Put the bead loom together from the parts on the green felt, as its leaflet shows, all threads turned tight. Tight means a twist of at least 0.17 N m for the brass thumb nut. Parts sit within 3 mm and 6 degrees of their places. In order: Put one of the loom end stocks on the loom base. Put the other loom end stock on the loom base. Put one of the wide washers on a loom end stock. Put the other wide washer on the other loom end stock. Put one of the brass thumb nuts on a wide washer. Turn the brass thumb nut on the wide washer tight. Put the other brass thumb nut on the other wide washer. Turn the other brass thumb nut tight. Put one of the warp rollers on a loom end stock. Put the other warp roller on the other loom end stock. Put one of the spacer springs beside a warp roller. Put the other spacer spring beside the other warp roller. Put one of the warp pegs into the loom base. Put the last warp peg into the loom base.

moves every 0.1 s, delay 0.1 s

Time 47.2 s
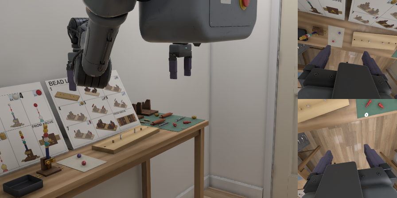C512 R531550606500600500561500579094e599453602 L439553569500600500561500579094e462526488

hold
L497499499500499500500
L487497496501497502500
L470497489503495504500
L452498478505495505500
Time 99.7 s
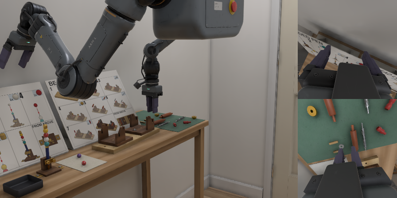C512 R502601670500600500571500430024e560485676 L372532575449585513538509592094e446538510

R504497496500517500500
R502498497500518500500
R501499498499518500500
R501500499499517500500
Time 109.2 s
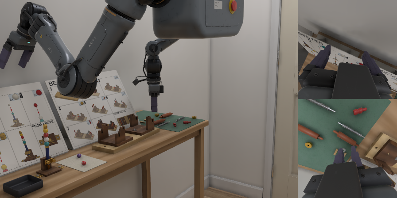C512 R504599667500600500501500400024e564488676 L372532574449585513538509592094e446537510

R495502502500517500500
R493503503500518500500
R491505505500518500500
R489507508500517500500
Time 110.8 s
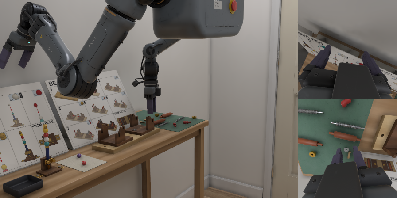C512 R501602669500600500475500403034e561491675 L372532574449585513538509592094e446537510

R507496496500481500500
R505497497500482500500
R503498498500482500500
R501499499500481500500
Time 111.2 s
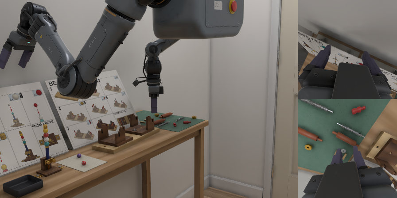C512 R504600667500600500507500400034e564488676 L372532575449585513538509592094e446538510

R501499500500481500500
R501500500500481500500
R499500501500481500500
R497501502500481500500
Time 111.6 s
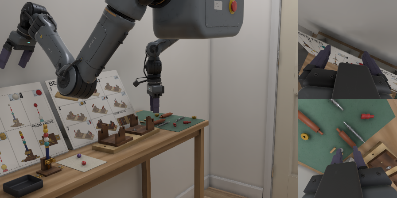C512 R504600667500600500532500405034e564487676 L372532575449585513538509592094e446538510

R497501503500482500500
R497502504500482500500
R495503506500481500500
R490504508500481500500
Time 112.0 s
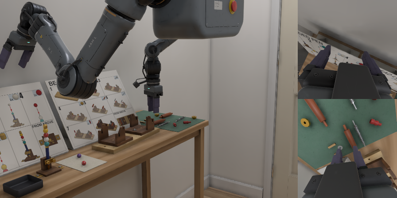C512 R503601669500600500558500419034e562486676 L372532575449585513538509592094e446538510

R486506510500482500500
R486509511500484500500
R488511510500488500500
R493508505500493500500
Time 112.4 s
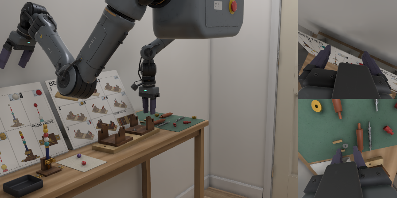C512 R497605673500600500578500438034e554488675 L372532575449585513538509592094e446538510

hold
R500500500
hold
R500501501
R500508500
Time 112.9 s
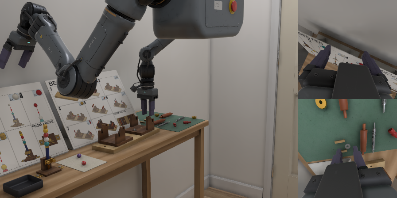C512 R496605674500600500580500440034e553488675 L372532575449585513538509592094e446538510

R500515500500501500500
R500517499
R500515500
R500514500
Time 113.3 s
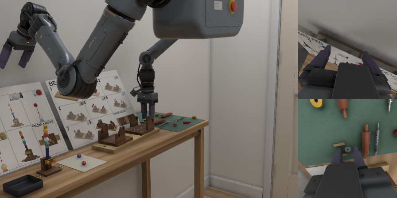C512 R496611674500600500579500439034e551491674 L372532574449585513538509592094e446538510

R500512500
R500507500
hold
hold
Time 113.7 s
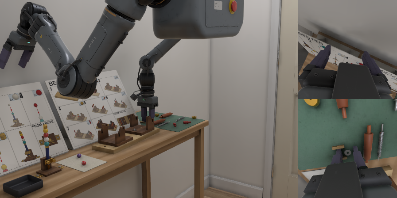C512 R496615674500600500579500439034e550494672 L372532574449585513538509592094e446538510

R500500500500500500466
hold
hold
hold
hold
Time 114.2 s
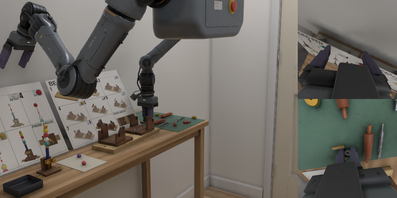C512 R496615674500600500579500439019e550494672 L372532575449585513538509592094e446538510

hold
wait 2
R500487499
R499473496e505483506
R496464490e505477507
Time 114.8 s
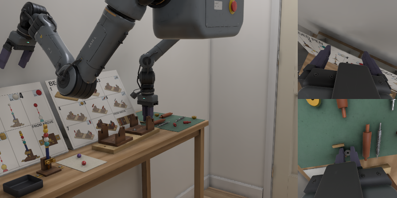C512 R496611673500600500579500439019e550493673 L372532574449585513538509592094e446538510

R493460482500499500500
R491462472
R488468465499499499500
R485476458499498499500
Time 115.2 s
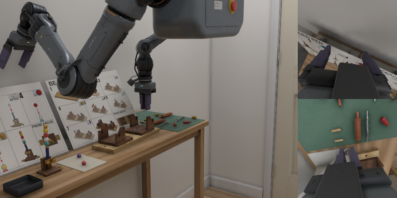C512 R492593662499600500580501440019e552482675 L372532575449585513538509592094e446537510

R484484454
R484491453500499500500
R483496452500498500500
R483499451500498500500
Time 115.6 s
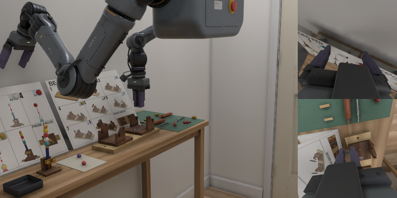C512 R485588644500600500581500442019e544482674 L372532575449585513538509592094e446537510

R483501451500498500500
R483501451
R483501452500498500500
R483504452e463508474
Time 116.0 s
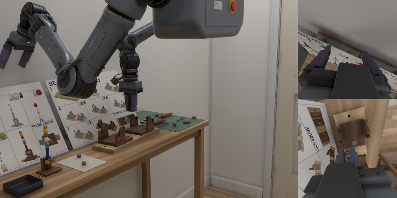C512 R478588622500600500583500444019e529486666 L372532575449585513538509592094e446537510

R483508453500499500500
R485514457500498500500
R488520463
R492523476
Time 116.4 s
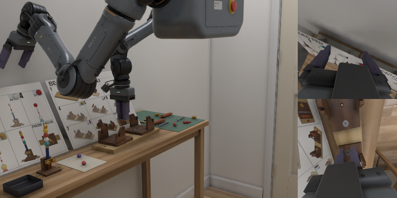C512 R470595601500600500584500446019e512493651 L372532574449585513538509592094e446537510

R496522489
R499514498
hold
hold
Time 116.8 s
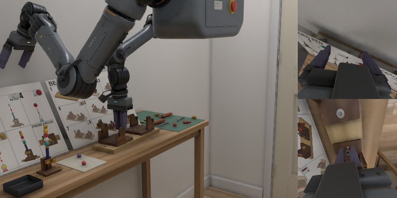C512 R469601598500600500584500446019e510497648 L372532575449585513538509592094e446537510

hold
R500506500
R501513500499500500500
R501514499
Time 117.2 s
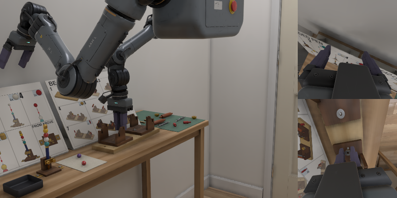C512 R469604598500600500584500446019e511498647 L372532574449585513538509592094e446538510

R500510500
R499508500
R500507500
R500505500
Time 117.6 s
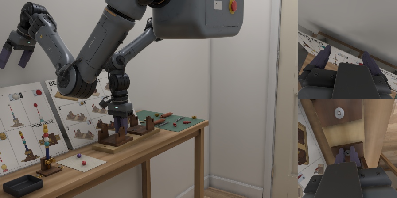C512 R469608598500600499584500446019e511501646 L372532575449585513538509592094e446537510

R500502500
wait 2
R500500500500500500510
R500500500500500500509
hold
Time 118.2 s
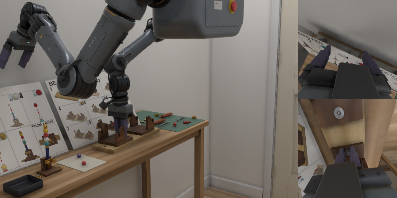C512 R469608598500600499584500446019e511501646 L372532575449585513538509592094e446537510

hold
hold
hold
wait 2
R501487502
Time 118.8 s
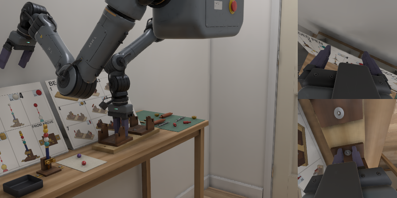C512 R469608598500600499584500446028e511501646 L372532575449585513538509592094e446537510

R502473505
R504465514
R508463524500500500510
R512467534
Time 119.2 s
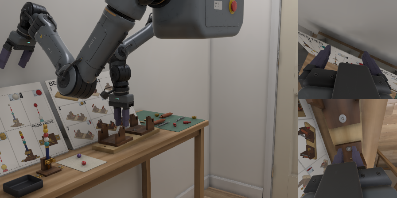C512 R471596602500600499584500446028e513495651 L372532574449585513538509592094e446538510

R513473540
R515479544
R516484547
R517491548
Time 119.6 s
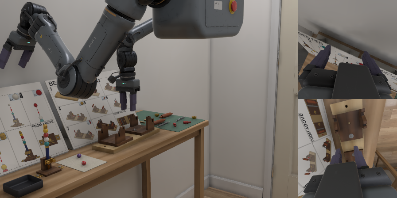C512 R477585620499600499584500446038e524485664 L372532575449585513538509592094e446538510

R517495548
R516498549
R516499550
R517500549e528491510
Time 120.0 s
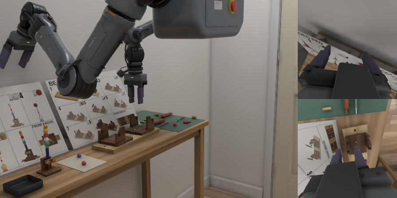C512 R484583642500600499584500446038e540480673 L372532575449585513538509592094e446538510

R517500549501500500500
R517500549
R517501549
R516501549
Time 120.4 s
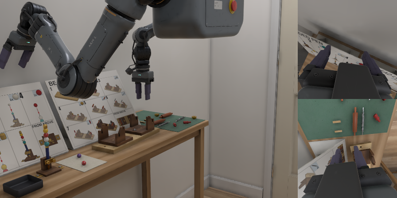C512 R492583664500600500584500446038e553477676 L372532575449585513538509592094e446537510

R516503549
R517506548
R517510547
R516515547
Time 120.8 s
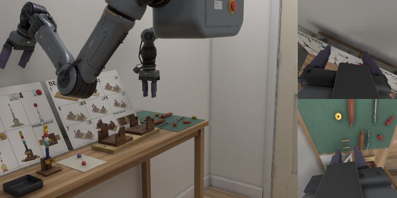C512 R501585688500600500584500446038e562477678 L372532575449585513538509592094e446537510

R514520544
R513526537
R510530530
R506529518
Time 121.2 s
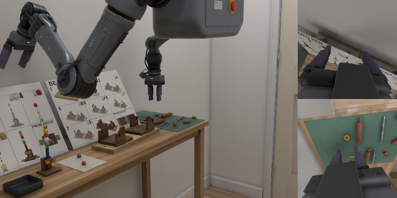C512 R506595703500600500584500446038e561481677 L372532575449585513538509592094e446537510

R502524507
R500514502
hold
hold
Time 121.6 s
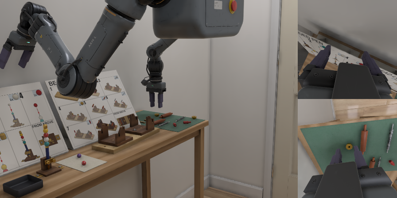C512 R507603707500600500584500446038e556487675 L372532574449585513538509592094e446537510

hold
R500508496
R501515493
R502519494
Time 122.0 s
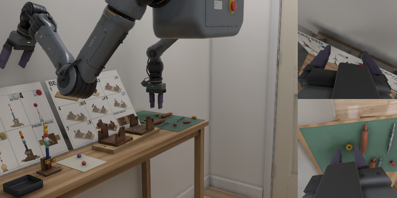C512 R507605706500600500584500446038e556487675 L372532575449585513538509592094e446537510

R501518498
R500516500
R500514499
R500509499
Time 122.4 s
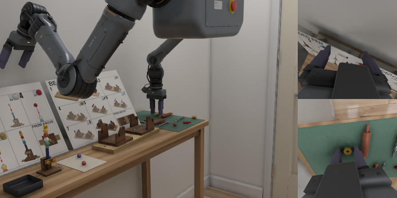C512 R507613705500600500584500446038e553492674 L372532575449585513538509592094e446537510

hold
hold
R500499501500500500462
hold
R500500500
